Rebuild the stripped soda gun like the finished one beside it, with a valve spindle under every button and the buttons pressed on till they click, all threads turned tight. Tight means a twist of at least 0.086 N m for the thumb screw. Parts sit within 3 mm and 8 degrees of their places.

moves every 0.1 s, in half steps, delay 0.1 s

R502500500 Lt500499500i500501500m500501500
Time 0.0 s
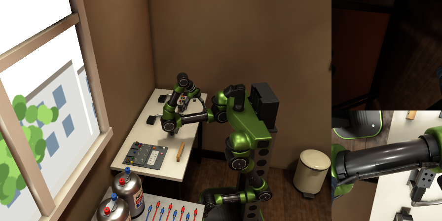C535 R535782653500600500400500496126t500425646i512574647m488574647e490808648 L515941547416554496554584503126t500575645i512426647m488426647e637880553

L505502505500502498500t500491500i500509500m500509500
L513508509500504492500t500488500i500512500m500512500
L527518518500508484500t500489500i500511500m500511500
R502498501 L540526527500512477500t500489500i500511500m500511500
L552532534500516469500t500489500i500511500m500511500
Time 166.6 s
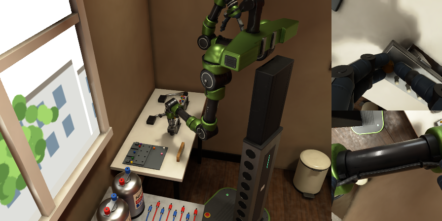C535 R595660677500600500429500571126t500425646i512574647m488574647e561686707 L494828664501600497466503594007t500518645i512495647m488492647e548771578

L502500500t500492497i500505497m500508496
L502500500500526500500i500505498m500508497
L501498498500570500500
L501498498500610500500t500496499i500504499
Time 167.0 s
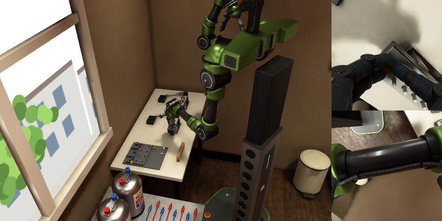C535 R594660677500600500429500571126t500425646i512574647m488574647e561686707 L493828664501600497466503594004t500515644i512496645m488492646e549771577

L501498498500632500500t500497500i500502500m500505498
L500498500502642500500t500496499
L500498500501644498500
L500498500501644498500t500494498i500502499
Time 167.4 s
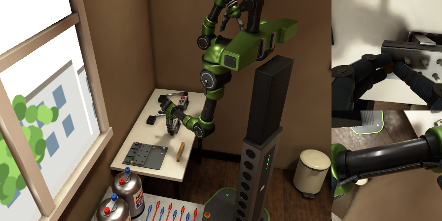C535 R594660677500600500429500571126t500425646i512574647m488574647e561686707 L493828664499600496528504596004t500516645i512497646m488494646e545770582

L500498500501644498500i500503498m500505498
L500498500501620498500t500493497i500504498m500506498
L502498500501576498500i500503498
Lt500492497i500504498
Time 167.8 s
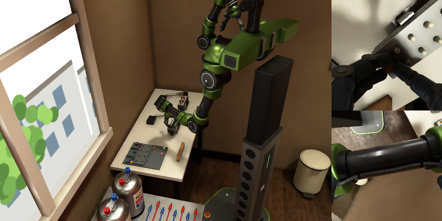C535 R595661677500600500429500571126t500425646i512574647m488574647e561686707 L493828664497600499591503542004t500516644i512497645m488494646e536767591

Lt500494498i500503499m500505498
Lt500496499i500502499m500504498
hold
Lt500497499i500502499m500503499
L502496500t500499500i500501500m500501500
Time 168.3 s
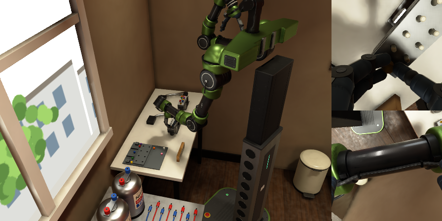C535 R594660677500600500429500571126t500425646i512574647m488574647e561686706 L493828664498600499594502533004t500516644i512496645m488494646e535766593

L504496499500492500500t500501500i500499500m500499500
L504494499500454500500t500502500i500498500m500498500
L502494500500410500500t500502500i500497500m500498500
L501494498500376500500i500498500
L503496497500362500500t500500499
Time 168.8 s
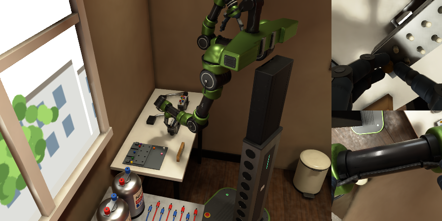C535 R594661677500600500429500571126t500425646i512574647m488574647e561686706 L493828664498600498585503553008t500518644i512495646m488491647e537767590

L504498499500358502500m500500499
L502502500500356502500t500498501i500502501m500505499
L502502501502358501500t500499502m500505500
L502502501504364501500t500498502
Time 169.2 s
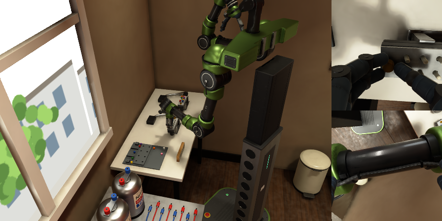C535 R595660677500600500429500571126t500425646i512574647m488574647e561686706 L493828664499600496532504595009t500518644i512493646m488491647e545770582

L502500501504402501500t500500499i500501499m500502499
Lt500497498i500503498m500505497
L502500500t500495497i500504498m500506496
L502498500500500502500t500496499i500502499
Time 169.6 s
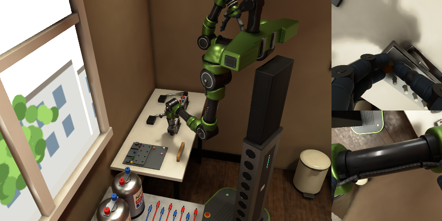C535 R595660677500600500429500571126t500425646i512574647m488574647e561686707 L494828664501600497464503593006t500517645i512495646m488492647e549771578

L502498500500538502500t500496499i500502499m500507497
L501498498500582500500t500498499i500501499m500505497
L501498498500616500500t500496499i500503499m500507498
L500498500502636500500m500506498
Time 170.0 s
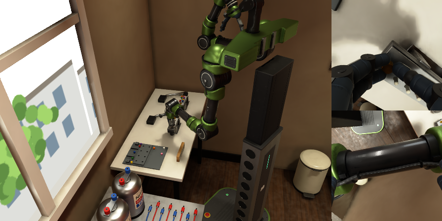C535 R594660677500600500429500571126t500425646i512574647m488574647e561686707 L494828664500600497477503597004t500516644i512496646m488493646e548771578

L500498500502642500500
L500498502501646498500
L500498502501644498500t500494498i500503499
L500498502501640498500
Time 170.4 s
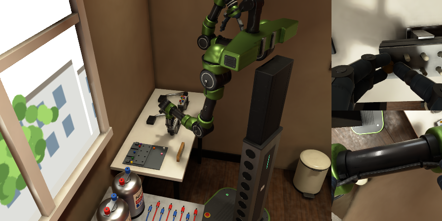C535 R594660677500600500429500571126t500425646i512574647m488574647e561686707 L493828664498600497543504590004t500516645i512496646m488494646e542769584

L502496501501606498500t500498499i500501499m500502499
L504494501501558498500t500501500i500499500m500499500
L504494499500488500500t500502500i500498500m500498500
L502494500500426500500t500504500i500497500m500498500
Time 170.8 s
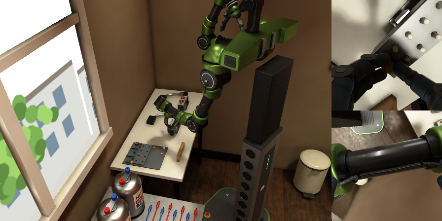C535 R594661677500600500429500571126t500425646i512574647m488574647e561686706 L493828664498600499593503537005t500517645i512495646m488493647e535766592

L502494500500384500500t500503500
L501496498500364500500t500501500
L502498500500358500500t500500501
L502502501502356501500i500501501m500503500
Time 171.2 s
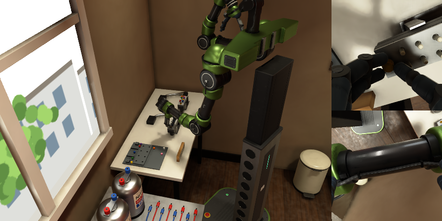C535 R595660677500600500429500571126t500425646i512574647m488574647e561686706 L493828664498600497562503578009t500518644i512493646m488491647e540769586

L502502501502358501500t500497501i500503501m500505500
L502502501502362501500t500496501m500501500
L502500501504394501500t500499501i500503500
L502500501502436501500t500499499i500502499m500504498
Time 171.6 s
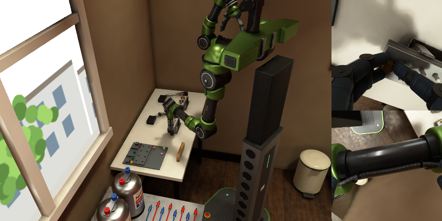C535 R595660677500600500429500571126t500425646i512574647m488574647e561686707 L493828664501600496486504599006t500516645i512494647m488492647e548771579

L502500500t500496497i500504497m500509496
L501500498500494502500t500492496i500507496m500510496
L501498498500530500500t500493497i500506497
L501498498500576500500
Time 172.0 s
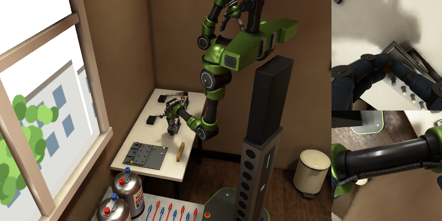C535 R594660677500600500429500571126t500425646i512574647m488574647e561686707 L493828664501600497459503591004t500515644i512496646m488492647e549771578

L501498498500612500500
L500498500502634500500
L500498500502642500500
L500498500502644500500i500503499m500506498
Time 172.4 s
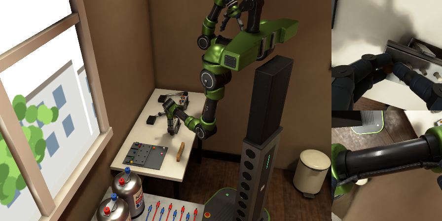C535 R594660677500600500429500571126t500425646i512574647m488574647e561686707 L493828664499600496510504599003t500516644i512497645m488494646e546770580

L500498500501644498500t500492497m500507497
L500498500501644498500
L502496500501614498500t500496499i500502499m500503499
L504494499501570498500t500501500i500500499m500499500
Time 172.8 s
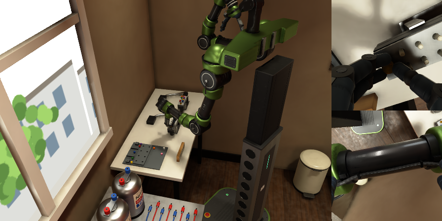C535 R595660677500600500429500571126t500425646i512574647m488574647e561686707 L493828664497600498573504569003t500516644i512497646m488494647e538768589

L504494499500502498500t500502500i500498500m500498500
L502494500500438500500t500503500i500497500m500498500
L502494500500390500500
L503496497500368500500t500502500m500499499
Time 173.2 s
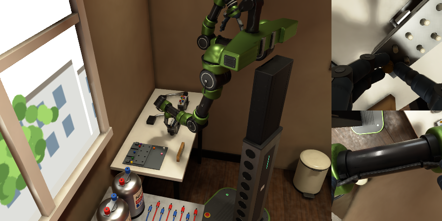C535 R594661677500600500429500571126t500425646i512574647m488574647e561686706 L493828664497600499588503547008t500518645i512495646m488491647e536767591

L504496499500358500500
L502500501502356500500t500503502i500499501m500501500
L502502501502356501500t500498501i500503501m500504500
L502504500502360501500
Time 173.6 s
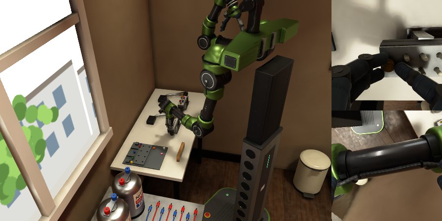C535 R595660677500600500429500571126t500425646i512574647m488574647e561686706 L493828664499600496529504596011t500519645i512493646m488490646e544770582

L500500502502386501500t500495500m500505500
L500500502504428501500t500499500i500501499m500502499
L502500500t500496498i500503498m500505497
L504500499500490502500t500493497i500506497m500509495
